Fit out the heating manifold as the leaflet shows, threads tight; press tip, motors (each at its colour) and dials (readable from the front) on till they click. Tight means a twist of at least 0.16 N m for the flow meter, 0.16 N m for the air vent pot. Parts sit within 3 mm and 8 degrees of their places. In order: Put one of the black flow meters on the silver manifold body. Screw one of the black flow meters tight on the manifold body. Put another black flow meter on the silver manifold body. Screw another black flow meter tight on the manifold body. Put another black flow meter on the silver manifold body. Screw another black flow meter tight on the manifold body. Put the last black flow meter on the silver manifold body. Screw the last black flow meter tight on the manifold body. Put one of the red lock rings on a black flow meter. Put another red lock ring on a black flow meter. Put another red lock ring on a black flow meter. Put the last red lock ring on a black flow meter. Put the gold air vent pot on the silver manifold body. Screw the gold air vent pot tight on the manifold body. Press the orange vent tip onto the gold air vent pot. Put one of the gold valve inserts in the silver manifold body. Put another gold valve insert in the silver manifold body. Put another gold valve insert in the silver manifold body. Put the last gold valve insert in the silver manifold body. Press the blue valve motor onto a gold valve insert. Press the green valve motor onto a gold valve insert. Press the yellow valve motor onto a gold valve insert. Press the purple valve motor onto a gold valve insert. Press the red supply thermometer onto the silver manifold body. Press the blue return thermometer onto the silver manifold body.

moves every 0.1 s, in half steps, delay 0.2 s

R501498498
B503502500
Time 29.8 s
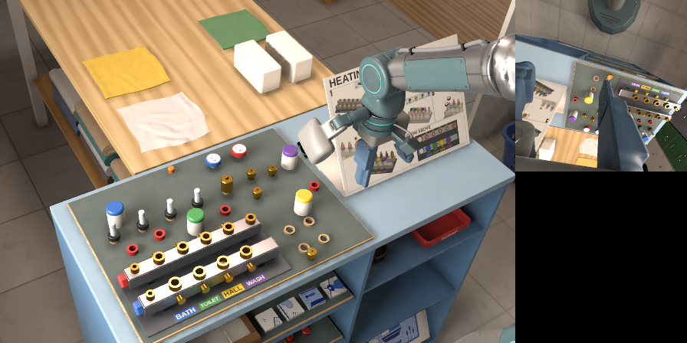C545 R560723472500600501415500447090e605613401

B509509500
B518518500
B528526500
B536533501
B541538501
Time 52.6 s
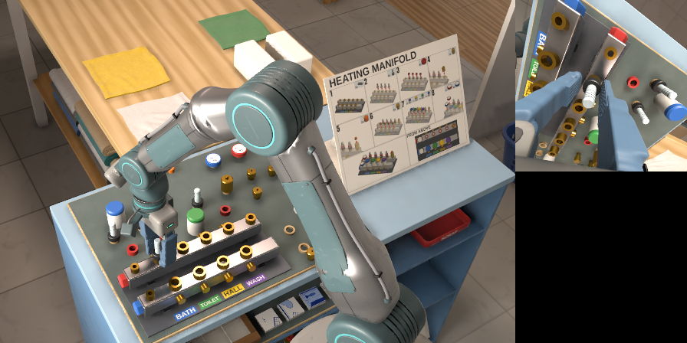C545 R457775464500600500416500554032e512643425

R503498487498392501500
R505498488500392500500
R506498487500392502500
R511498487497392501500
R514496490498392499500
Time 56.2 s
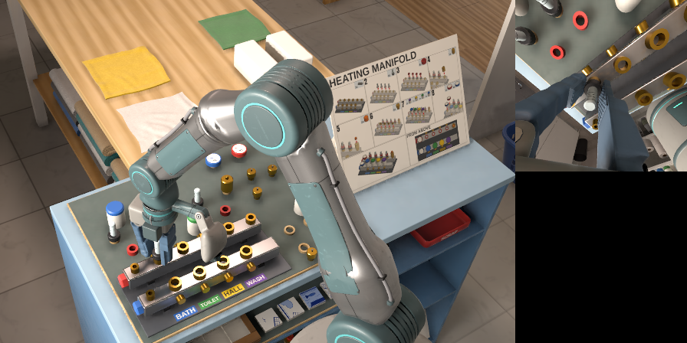C545 R462775459500600501584500445025e515640423

R493496496500610500500
R491496499500608500500
R491496501499608502500
R491496505500610502500
R492496506500610500500
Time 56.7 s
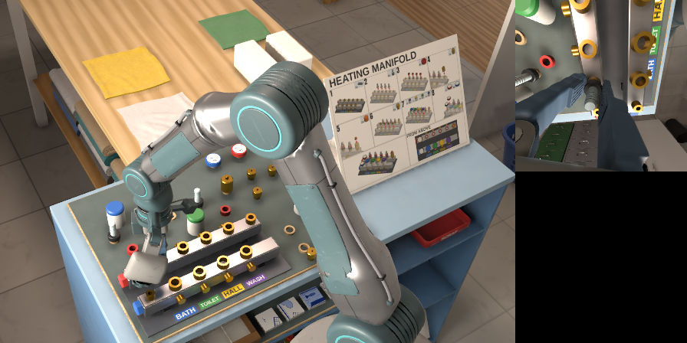C545 R459775458500600500496500400025e514641423

R494496508500608500500
R495496512500608500500
R497496513503608500500
R499496514503608500500
R502496514503610499504
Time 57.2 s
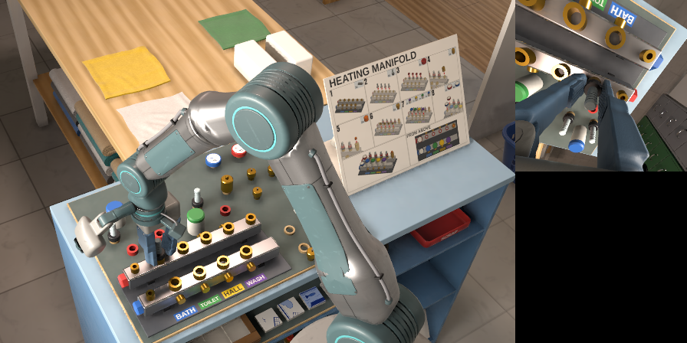C545 R457775460500600499412500453025e512642424

R504496514502610499500
R507496514502608498500
R510496513502608498500
R513496512501608497500
R515496509501608497500
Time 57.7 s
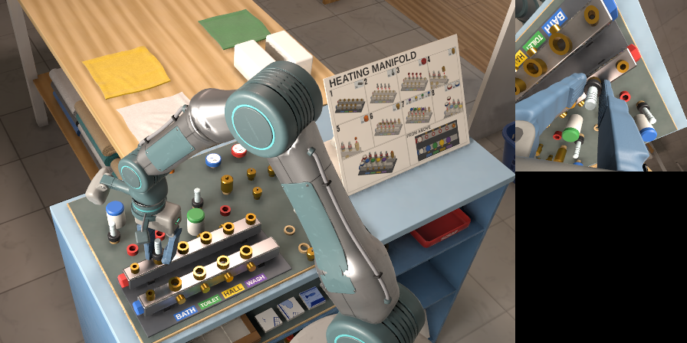C545 R457775463499600499415499552025e512643425

R515496507500608497500
R517496504499608497500
R516496502499608497500
R516496499498604498500
R514496498498584496500
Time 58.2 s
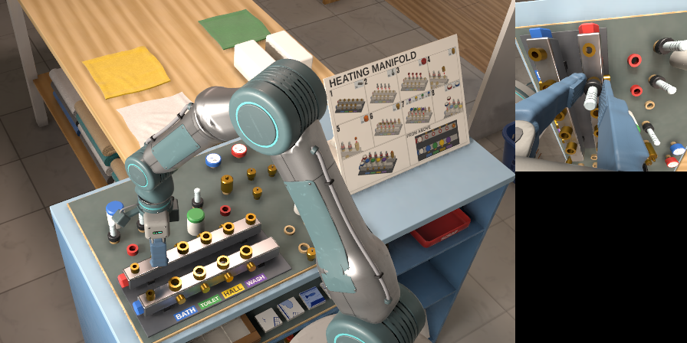C545 R459775464498600500491499600025e514642425

R512496499497558497514
R508496499497530499507
hold
hold
R502498499
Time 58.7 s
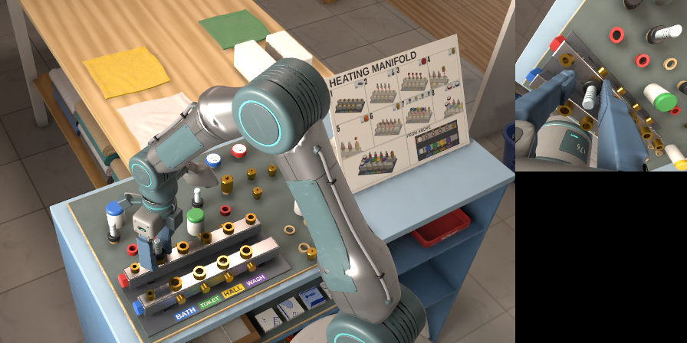C545 R461775464499600500547500588038e515641425

R502498499500500500500
R503498501500494500500
R499498503500456500500
R495496503500418500500
R490496502501400502500
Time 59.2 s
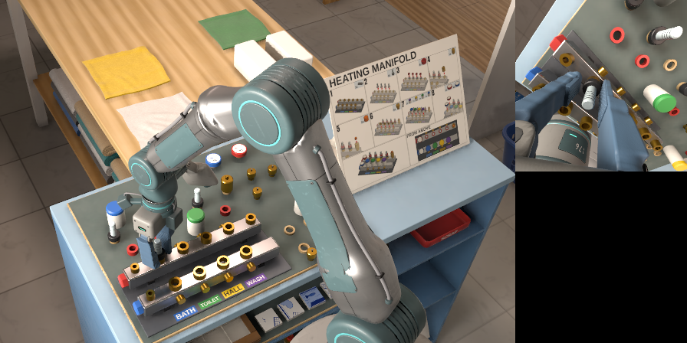C545 R461775465500600500541500591032e514642426

R490498500500398502500
R490498498500398502500
R491498496500398502500
R492498492499398502500
R494498491500398500500
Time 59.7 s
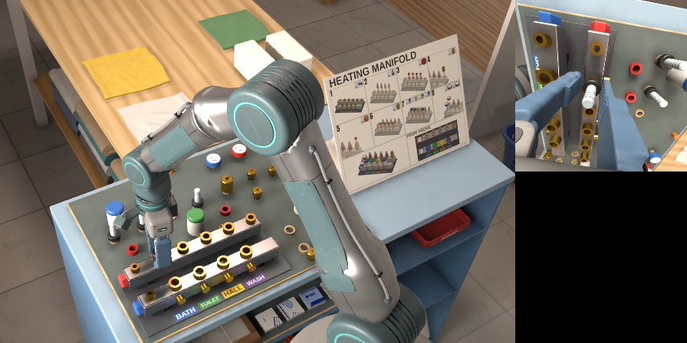C545 R458775465500600500442500582032e512643426

R495496489501398501500
R497496488499398503500
R501496487499398503500
R504498487498398502500
R506498486500398500500
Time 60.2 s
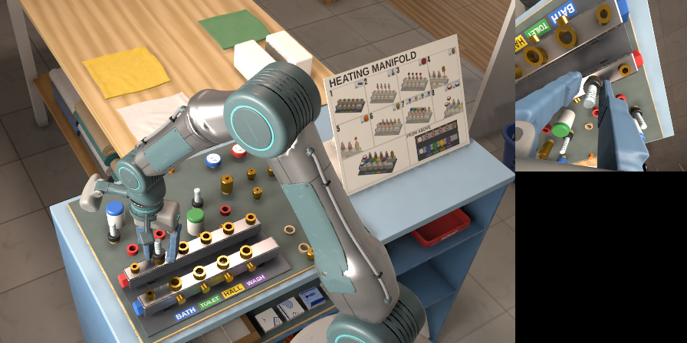C545 R456775462500600500400500498032e512643424

R507498487500398500500
R510498487500398500500
R511496491499398502500
R514496492499398501500
R516498494500398500500
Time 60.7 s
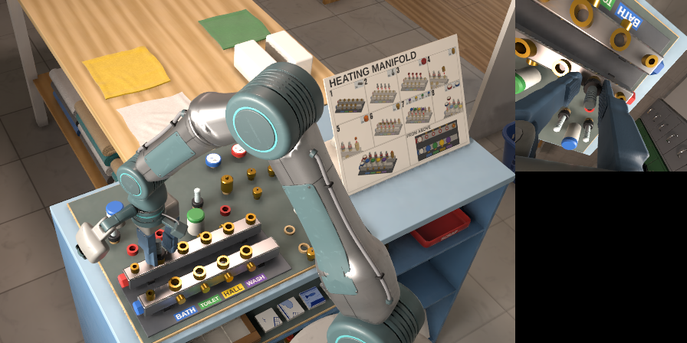C545 R457775458499600500445500416032e513641423

R514498498500398500500
R514498499500398500500
R516498502500398500500
R515496505500398500500
R515496506500400500500
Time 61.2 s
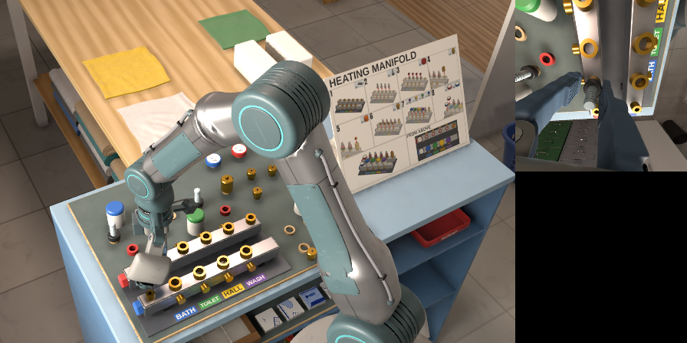C545 R460775458499600500529500404032e514640422

R512498508500398500500
R510498510500398500500
R507498510500402500500
R504498509502420499500
R502498508502442500486
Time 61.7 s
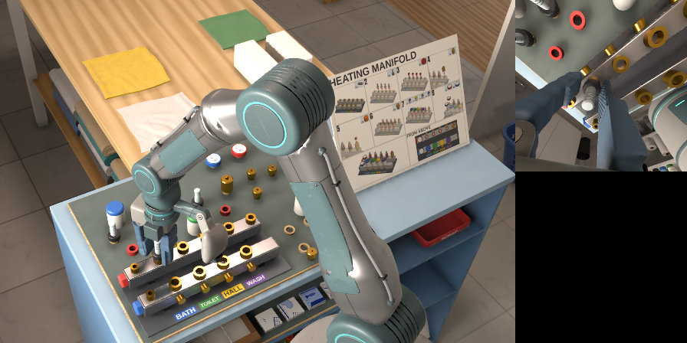C545 R463775460499600499598501478032e516640424

R500496504500470500500
hold
R502498498
hold
hold
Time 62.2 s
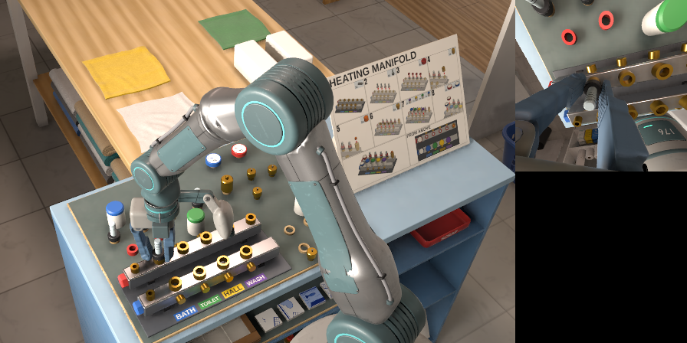C545 R463775462500600500600500505025e515641424

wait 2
R502498494500544500500
R500498490500588500500
R499498488500602500500
R497498488500602500500
R494498492500604500500
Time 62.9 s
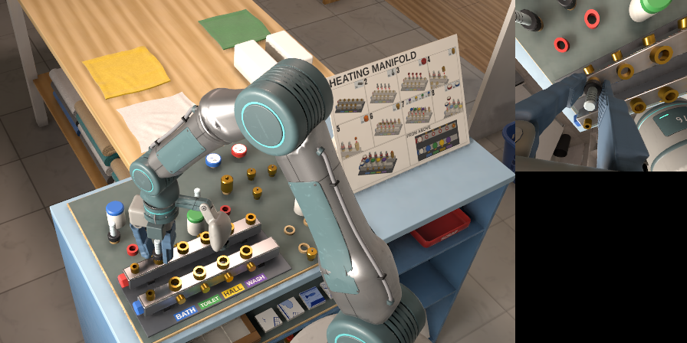C545 R462775460500600500593500464025e515640423

R492498493500604500500
R491498495500604500500
R489498499500604500500
R489498501501604503500
R489498505502602502500
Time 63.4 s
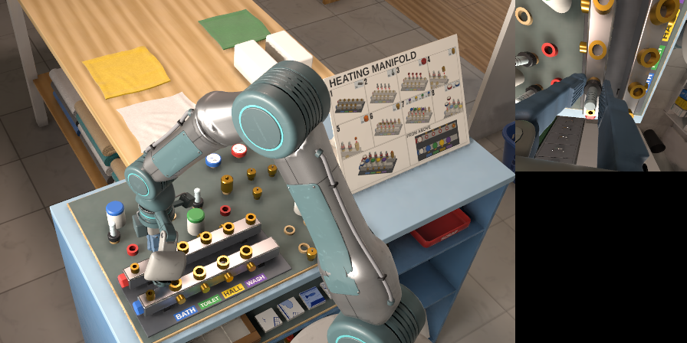C545 R460775458501600500521500402025e514641423

R491498507502602502500
R492498509502604501500
R495498512502604499500
R496498514502604499500
R499498514503604500500
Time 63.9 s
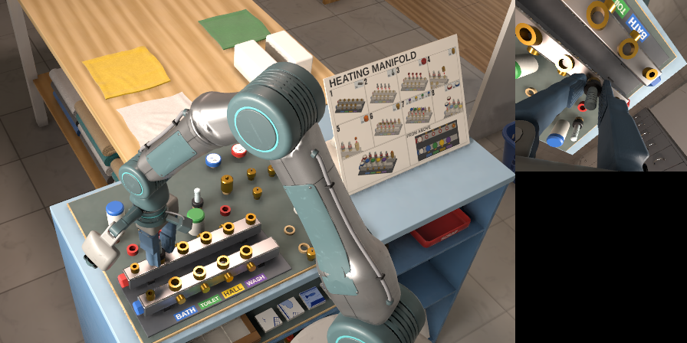C545 R457775459500600499430499428025e512642423

R500498516503602499500
R504498516502602499500
R507498515502604498500
R510498515502604498500
R512498513501602497500
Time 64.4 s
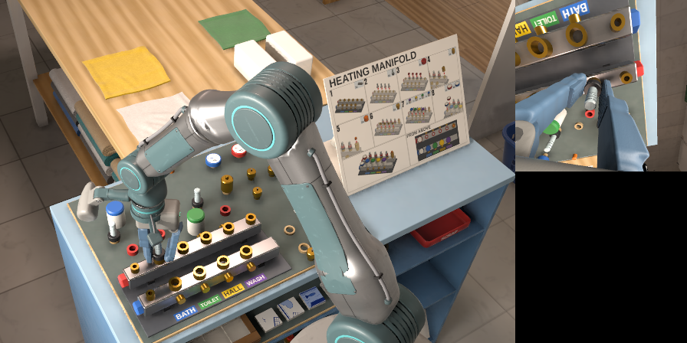C545 R456775461499600499400499509025e512643425

R515498510501602497500
R516498510499600496500
R515498507501584496500
R513498505500560496500
R511498504499532497500
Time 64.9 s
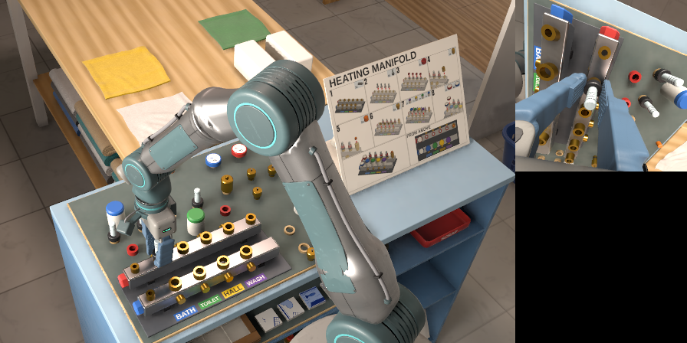C545 R458775464498600500459500591025e513642426

hold
hold
R502498500500500500500
hold
hold
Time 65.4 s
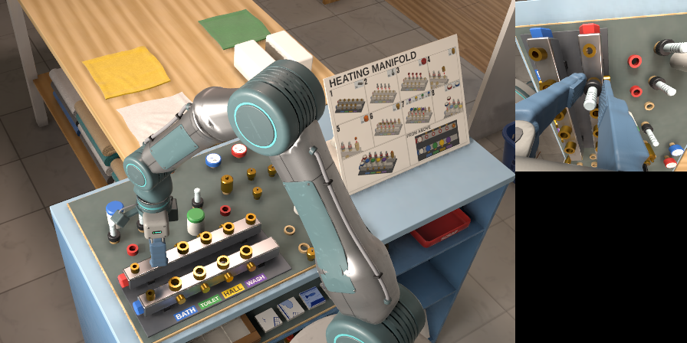C545 R458775464499600500479500598025e513642426

hold
R502498498500500500500
hold
hold
hold
R502498498500500500515
R502498498500500500509
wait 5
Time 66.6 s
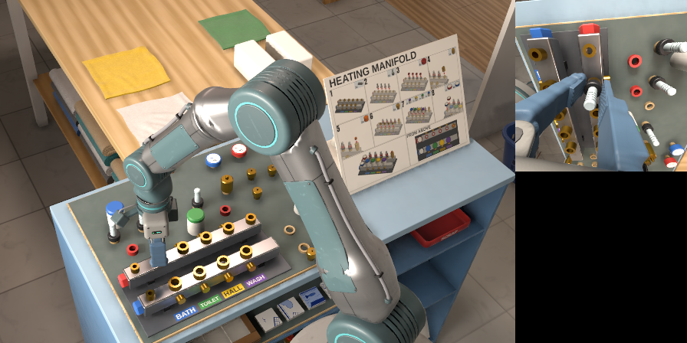C545 R458775464499600500480500598034e513642426

hold
R498498500500452500500
R494498499500408500500
R495498496500414500503
R499496495500440500484
R503496497500470500500
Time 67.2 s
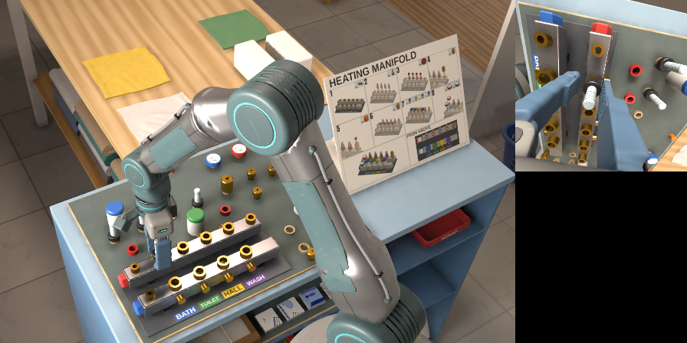C545 R457775464500600500441500581034e512643426

R501498499499490501500
R503498500
hold
R503498500500502500500
R503498500500508500500
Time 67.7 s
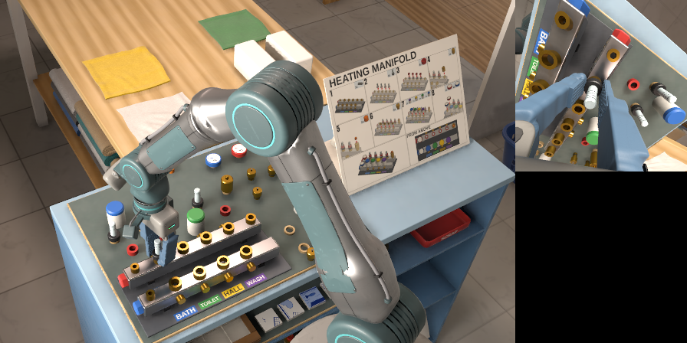C545 R457775464500600500426500567025e512643425

R506498503500540500500
R510498504500576500500
R513498503500594500500
R512498503501596498500
R513498500499594497500
